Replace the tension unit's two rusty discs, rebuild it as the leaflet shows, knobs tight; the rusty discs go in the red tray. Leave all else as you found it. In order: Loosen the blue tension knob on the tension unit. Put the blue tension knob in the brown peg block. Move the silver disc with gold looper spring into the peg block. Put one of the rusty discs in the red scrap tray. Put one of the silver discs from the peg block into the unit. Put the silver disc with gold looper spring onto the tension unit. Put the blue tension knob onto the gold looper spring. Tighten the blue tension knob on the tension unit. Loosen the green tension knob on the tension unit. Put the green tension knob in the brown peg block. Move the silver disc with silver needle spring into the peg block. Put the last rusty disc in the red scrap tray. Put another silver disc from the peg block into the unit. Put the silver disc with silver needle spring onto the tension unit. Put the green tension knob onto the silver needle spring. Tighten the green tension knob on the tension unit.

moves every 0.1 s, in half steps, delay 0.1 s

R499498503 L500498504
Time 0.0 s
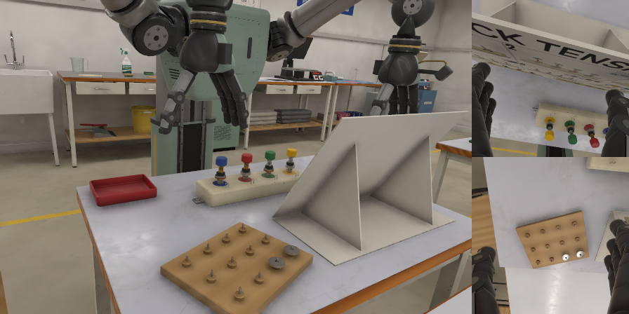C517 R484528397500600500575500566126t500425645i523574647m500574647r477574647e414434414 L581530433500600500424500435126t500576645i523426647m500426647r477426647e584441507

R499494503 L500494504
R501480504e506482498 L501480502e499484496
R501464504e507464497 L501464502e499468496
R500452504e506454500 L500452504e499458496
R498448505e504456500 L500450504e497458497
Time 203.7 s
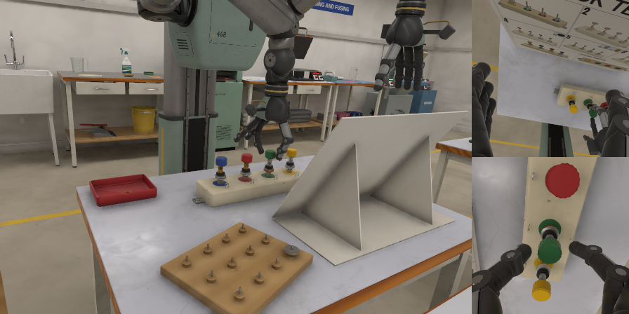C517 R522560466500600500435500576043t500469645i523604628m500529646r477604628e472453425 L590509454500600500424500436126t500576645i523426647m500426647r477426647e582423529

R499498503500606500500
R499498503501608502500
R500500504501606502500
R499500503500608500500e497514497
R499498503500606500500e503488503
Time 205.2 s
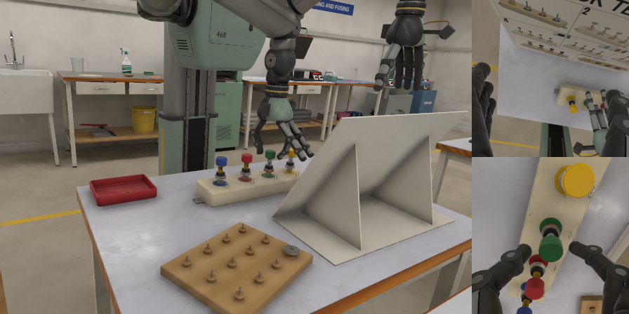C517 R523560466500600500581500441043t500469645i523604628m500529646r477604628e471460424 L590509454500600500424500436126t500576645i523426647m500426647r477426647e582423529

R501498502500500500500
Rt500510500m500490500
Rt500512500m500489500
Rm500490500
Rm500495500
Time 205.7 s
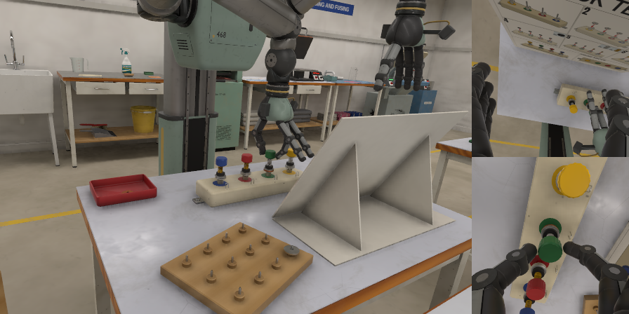C517 R523560466500600500580500440027t500477645i523604628m500521647r477604628e471460424 L590509454500600500424500436126t500576645i523426647m500426647r477426647e582423529

Rt500505499m500496500
Rt500507499m500493500
Rt500509498m500491499
Rt500510497m500489497
Rt500511496m500487495
Rt500512495
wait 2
R498498501500458500500e500490500
R499498503500414500500
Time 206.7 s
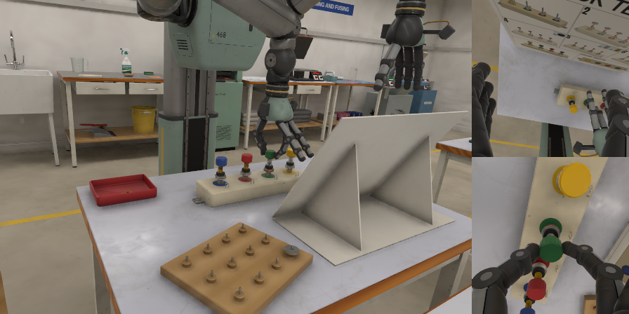C517 R523560466500600500583500444023t500480645i523604628m500520647r477604628e471460424 L590509454500600500424500436126t500576645i523426647m500426647r477426647e582423529

R499498503500400500500
R499498503500398500500e506482504
R499498503500400500500
R499498503500398500500
R499498503500398500500e503482503
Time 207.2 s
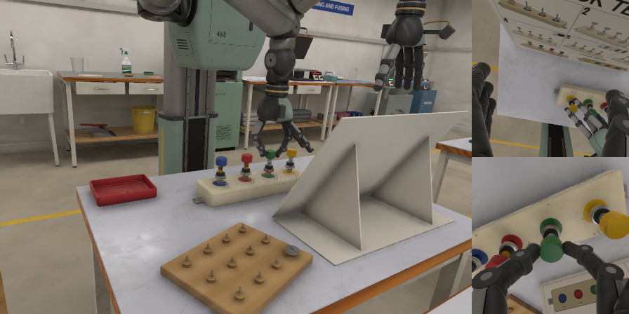C517 R523560466500600500594500534023t500480645i523604628m500520647r477604628e472456425 L590509454500600500424500436126t500576645i523426647m500426647r477426647e582423529

R497498503499400498500
R497498503500400500500e507480506
R497498503498398501500
R497498503498398501500
R496498501500398500500e505482507
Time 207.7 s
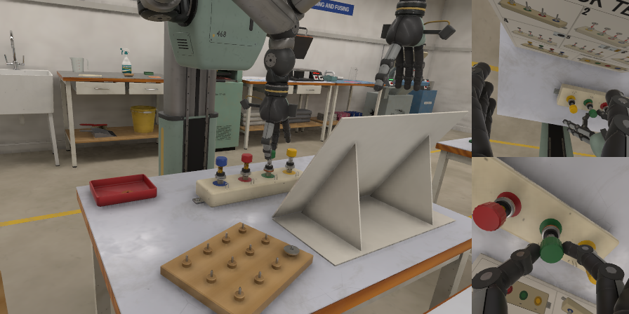C517 R523560466500600499527501596023t500480645i523604628m500521647r477604628e473450426 L590509454500600500424500436126t500576645i523426647m500426647r477426647e582422529

R498498501500398500500
R496498501500400500500
R497498503500398500500e507482508
R496498501500398500500
R496498501500398500500
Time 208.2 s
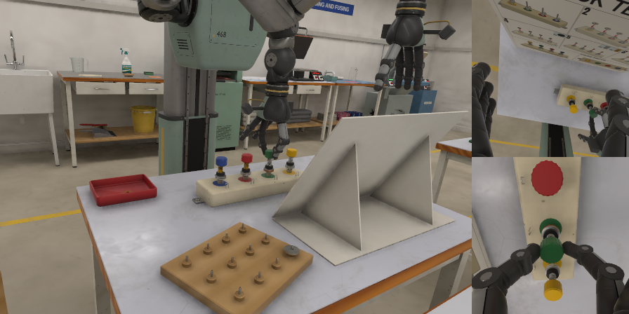C517 R523560466500600500436500577023t500480645i523604628m500521647r477604628e475445428 L590509454500600500424500436126t500576645i523426647m500426647r477426647e582422529

R496498501500406500500e508482510
R496498501500442500500
R496496501
R496492501498498501500
R496488501
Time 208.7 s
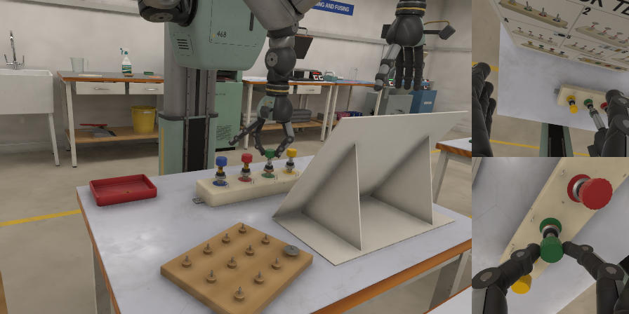C517 R523559466500600500405500532023t500480645i523604628m500521647r477604628e476441430 L590509454500600500424500436126t500576645i523426647m500426647r477426647e582422529

R496490501500500500500
hold
hold
hold
hold
R497480497
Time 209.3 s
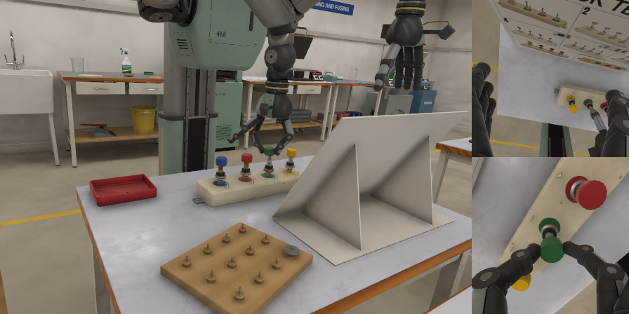C517 R522558465500600500405500532023t500481644i523604628m500521647r477604628e476440430 L590509454500600500424500436126t500576645i523426647m500426647r477426647e582423529

R495462487
R484462455
R472474423
R467486404
R466494397e424518471
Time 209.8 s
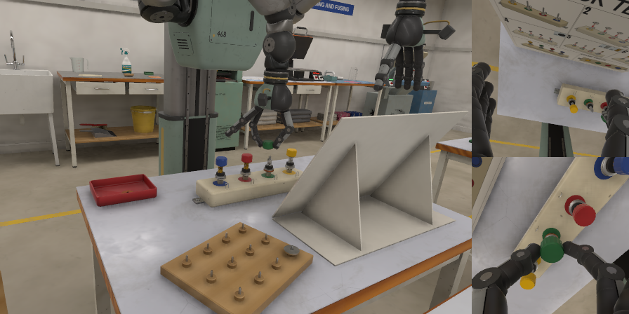C517 R520552459500600500405500532023t500481644i523604628m500521647r477604628e466436428 L590509454500600500424500436126t500576645i523426647m500426647r477426647e582423529

R466500397e426536471
R467500399e433534477
R469500398497500499500e441534482
R471502398e456532487
R482512398
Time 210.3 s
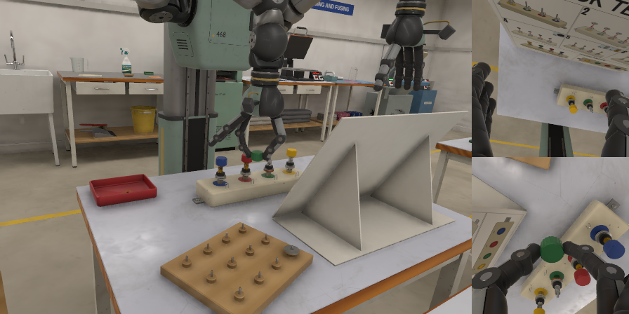C517 R511551427500600500405500532023t500481644i523604628m500521647r477604628e446443421 L590509454500600500424500436126t500576645i523426647m500426647r477426647e582422529

R495522399
R512536405e529544493
R526546413e552552495
R530556428e562550499
R532558445
